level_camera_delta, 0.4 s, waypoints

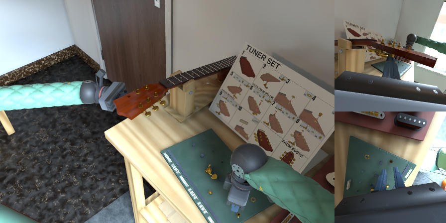R 193 836 450, 0 100 0, -41 0 -91, 20. L -113 746 796, 90 -17 -39, -40 0 -92, 0. Base. Camera 1719, -1 71 70, 100 1 0

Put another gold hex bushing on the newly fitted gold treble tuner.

R512516487500497500500 L501497500499500498500 B500500500
